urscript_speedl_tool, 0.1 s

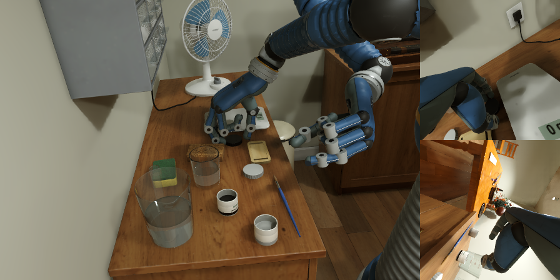R 186 451 698, -94 28 -20, 21 0 -98, 35, tips 27 33 198, 27 117 200, 11 70 120, -19 65 107. L 24 552 975, 0 100 0, 99 0 11, 58, tips 27 -33 198, 42 -117 200, 11 -117 200, -18 -65 107. Camera 578, -5 50 87, 100 10 0

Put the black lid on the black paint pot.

speedl(in_tool([0.000, 0.000, 0.000, 0.00, 0.00, 0.00]), a=5) # right
rq_move(197) # right
set_thumb([0.000, 0.000, 0.000]) # right
set_index([0.000, 0.000, 0.000]) # right
set_middle([0.000, 0.000, 0.000]) # right
set_ring([0.000, 0.000, 0.000]) # right
speedl(in_tool([-0.001, 0.004, 0.008, 0.00, 0.00, 0.00]), a=5) # left
rq_move(158) # left
set_thumb([0.000, 0.000, 0.000]) # left
set_index([0.000, 0.000, 0.000]) # left
set_middle([0.000, 0.000, 0.000]) # left
set_ring([0.000, 0.000, 0.000]) # left
